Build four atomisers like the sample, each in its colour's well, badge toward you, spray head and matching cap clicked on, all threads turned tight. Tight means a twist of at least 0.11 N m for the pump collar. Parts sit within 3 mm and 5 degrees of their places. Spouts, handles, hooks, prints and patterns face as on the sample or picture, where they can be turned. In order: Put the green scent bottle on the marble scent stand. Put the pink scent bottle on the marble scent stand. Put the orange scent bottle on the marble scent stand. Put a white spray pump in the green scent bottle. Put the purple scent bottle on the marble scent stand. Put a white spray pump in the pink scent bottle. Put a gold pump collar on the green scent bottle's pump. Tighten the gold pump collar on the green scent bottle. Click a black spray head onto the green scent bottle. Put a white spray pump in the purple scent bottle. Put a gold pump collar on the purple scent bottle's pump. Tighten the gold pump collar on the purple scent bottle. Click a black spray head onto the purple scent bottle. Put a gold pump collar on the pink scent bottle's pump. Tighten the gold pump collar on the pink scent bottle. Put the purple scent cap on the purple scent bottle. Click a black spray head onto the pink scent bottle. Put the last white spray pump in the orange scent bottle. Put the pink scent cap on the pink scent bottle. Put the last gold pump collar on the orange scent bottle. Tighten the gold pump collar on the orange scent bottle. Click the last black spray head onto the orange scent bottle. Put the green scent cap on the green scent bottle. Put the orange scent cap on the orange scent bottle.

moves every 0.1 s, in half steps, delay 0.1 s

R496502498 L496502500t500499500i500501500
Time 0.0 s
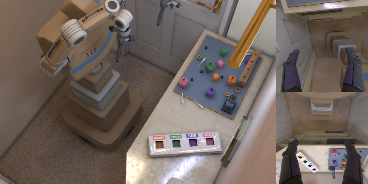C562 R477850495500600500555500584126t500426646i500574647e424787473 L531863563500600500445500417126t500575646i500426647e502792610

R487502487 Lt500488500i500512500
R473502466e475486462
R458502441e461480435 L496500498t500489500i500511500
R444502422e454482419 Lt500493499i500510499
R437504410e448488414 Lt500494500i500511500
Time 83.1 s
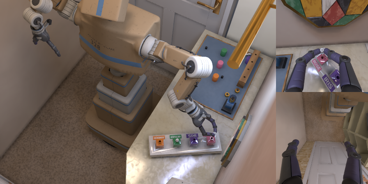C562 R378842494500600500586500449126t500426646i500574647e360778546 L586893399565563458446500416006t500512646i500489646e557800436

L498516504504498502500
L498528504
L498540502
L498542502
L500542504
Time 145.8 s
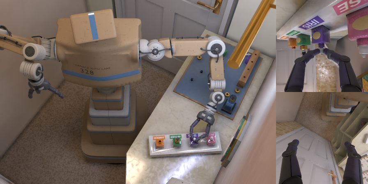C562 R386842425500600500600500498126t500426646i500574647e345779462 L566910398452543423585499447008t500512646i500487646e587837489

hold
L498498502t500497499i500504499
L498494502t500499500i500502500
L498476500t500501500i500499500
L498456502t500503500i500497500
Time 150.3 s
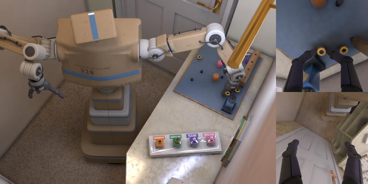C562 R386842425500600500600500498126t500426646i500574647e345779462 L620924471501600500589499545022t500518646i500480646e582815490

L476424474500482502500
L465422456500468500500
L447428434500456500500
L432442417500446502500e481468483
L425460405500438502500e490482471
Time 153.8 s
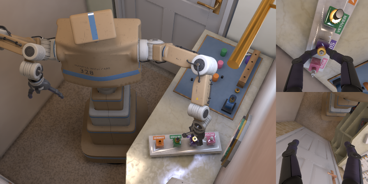C562 R386842425500600500600500498126t500426646i500574647e345779462 L565911397499600500462499593021t500518646i500481646e566811445

L500502500500604500500
L500502500500612500500
L500502500500612500500
L500502502500614500500e494498494
L500502502500614500500e502504500
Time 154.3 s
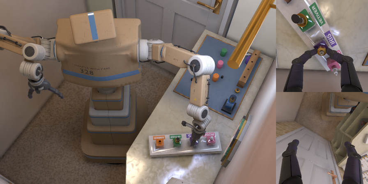C562 R386842425500600500600500498126t500426646i500574647e345779462 L565911397500600501552499585021t500518646i500481646e561807442

L500502502500612500500e500502498
L500502500500612500500e498500496
L498502500500614500500e496498496
L498502500500612500500e498500498
L498502500500614500500e498500498
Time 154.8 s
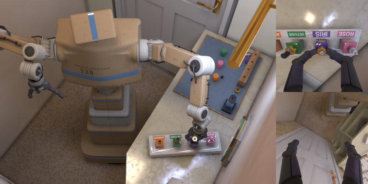C562 R386842425500600500600500498126t500426646i500574647e345778462 L565911396500600501600500498021t500518646i500481646e562808442

L498502502500614500500
L498502502500612500500e496498498
L498502502500612500500e504504502
L498502502500614500500e502502500
L498502502500614500500e500500498
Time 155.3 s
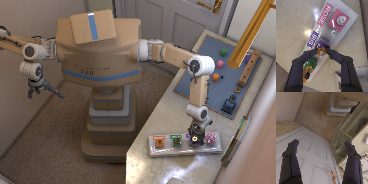C562 R386843425500600500600500498126t500426646i500574647e345779462 L565911396501600500549500413021t500518646i500480646e562808442

L498502502500612500500
L498502502500612500500e498498500
L498502502500614500500e502502502
L498502502500614500500e500500500
L498502504500614500500e500500500
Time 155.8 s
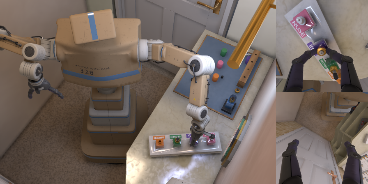C562 R386843425500600500600500498126t500426646i500574647e345779462 L565911396501600500450500414021t500518646i500480646e562807443

L498502504500614500500
L500502502500614500500e498500498
L500502502500610500500
L500502502500596500500
L500502502500578500500
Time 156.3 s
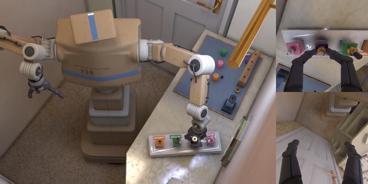C562 R386842425500600500600500498126t500426646i500574647e345779462 L565911397500600499400500500021t500518646i500481646e562807443

L500502502500546500500
hold
L500502502500502500500
hold
hold
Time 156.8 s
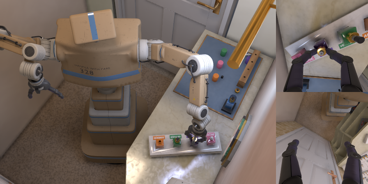C562 R386842425500600500600500498126t500426646i500574647e345779462 L565911397500600500407500536021t500518646i500481646e560805442

L500502502500496500500t500493498i500509498
L500502502500490500500t500498499i500503499
L498502502500466500500t500501500i500499500
L498502502498436500500t500503500i500497500
L498502500498410500500t500504500i500496500
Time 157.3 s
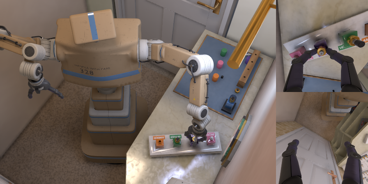C562 R386842425500600500600500498126t500426646i500574647e345779462 L565911397500600500402500518024t500519646i500479646e560806442

L500502502500396500500
L500502502500388500500t500504500i500499500e516520503
L498500502500388500500
L498500502500388500500i500499500
L498500500500388500500
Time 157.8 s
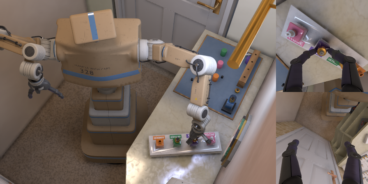C562 R386842425500600500600500498126t500426646i500574647e345778462 L565911396500600499430500429032t500525646i500476646e565810444

L500502500500386498500
L500502502500388498500
L500500502500388500500e510520499
L500500502500386500500
L500502502500388500500
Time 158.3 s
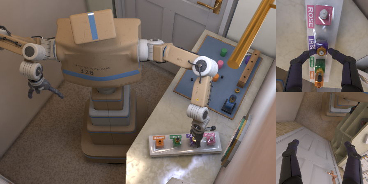C562 R386842425500600500600500498126t500426646i500574647e345778462 L565911396501600500526500403033t500525646i500475646e568814445

L498502502500388500500
L498500502500386500500
L500500502500386500500
L500500502500386500500
L500502504500388498500
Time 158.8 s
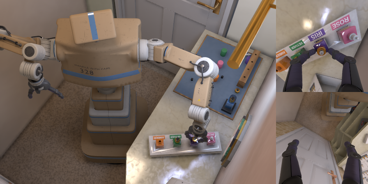C562 R386842425500600500600500498126t500426646i500574647e345778462 L565911396500600501596500473033t500525646i500475646e569818445

L498502504500386498500e496496498
L498502504500388500500
L498498502500388500500e498494500
L498500504500386500500
L498500502498386500500e500498500
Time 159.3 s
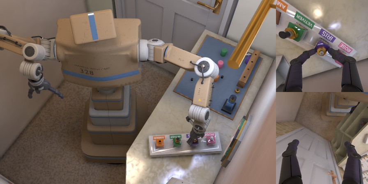C562 R386842425500600500600500498126t500426646i500574647e345779462 L565911397500600501572499570033t500525646i500475646e570819445

L498502502498388500500
L498500502500388500500e498496500
L498502504500388500500
L496500502500402500500
L496500504500422500500
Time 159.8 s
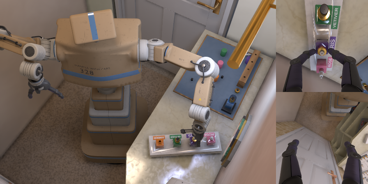C562 R386842425500600500600500498126t500426646i500574647e345779462 L565911397499600500478500598033t500525646i500475646e571819446

L500500502500454500500
hold
L498502502
hold
Lt500495500i500504500
L498500502500502498500
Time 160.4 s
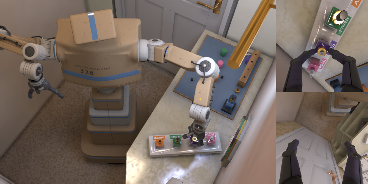C562 R386842425500600500600500498126t500426646i500574647e345779462 L565911397499600500452500588033t500525646i500475646e571820446

L498500502500506498500t500495500i500504500
Lt500495500i500504500
Lt500499500i500504500
Lt500498499i500501500
L498502502500504498500t500492497i500510497
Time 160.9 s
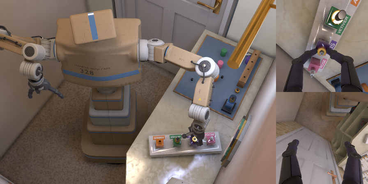C562 R386842425500600500600500498126t500426646i500574647e345779462 L565911397500600500454500589024t500520647i500479647e571820446

L498502502500532498500t500485494i500519492
L498500502500562500500t500481492i500525489
L498500502500588502500
L500500502500606500500t500483493
L498500502500612500500i500525489
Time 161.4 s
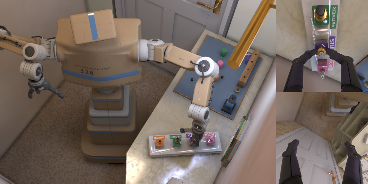C562 R386842425500600500600500498126t500426646i500574647e345779462 L565911397500600500504500600020t500518645i500481646e570818446

L498500502500612500500
L498500502500612500500
L498500500500612500500
L498500502500612500500
L498500502500614500500
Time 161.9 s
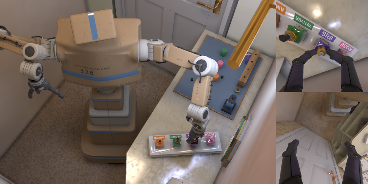C562 R386842425500600500600500498126t500426646i500574647e345779462 L565911397500600500588500548020t500518645i500481646e568814445

L498502502500614500500
L498500502500616500500
L498500502500614500500
L498500502500614500500
L500500502500612500500
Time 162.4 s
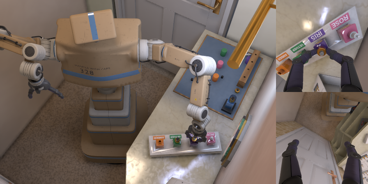C562 R386842425500600500600500498126t500426646i500574647e345779462 L565912397500600500586500448020t500518645i500481646e564809443

L500500502500612500500e492492497
L498500502500612500500e500500500
L498500502500612500500
L498500502500616500500e498498500
L498500502500616500500
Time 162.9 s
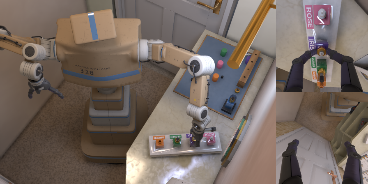C562 R386842425500600500600500498126t500426646i500574647e345779462 L565912397500600500499500400020t500518645i500481646e562807442

L500500502500614500500e500500500
L500500502500614500500e502502500
L498500502500612500500e500500500
L498500502500614500500e498498500
L498500502500612500500e500500500
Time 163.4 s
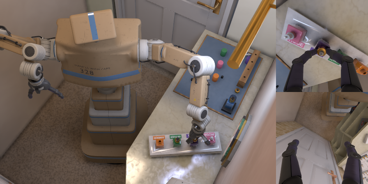C562 R386842425500600500600500498126t500426646i500574647e345778462 L565912397500600500413501450020t500518645i500481646e562808442

L500500502500612500500
L500500502500596500500
L498500502500576500500e490492497
L498500502500546500500
hold
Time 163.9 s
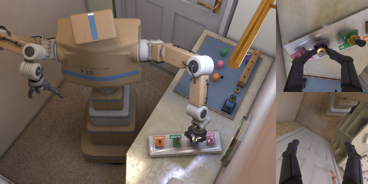C562 R386843425500600500600500498126t500426646i500574647e345779462 L564912397500600500406500533020t500518645i500481646e560806442

hold
hold
L500500502500496500500t500492497i500513495
L500500502500490500500t500500501i500501500
L498500502500466500500t500502500i500498500
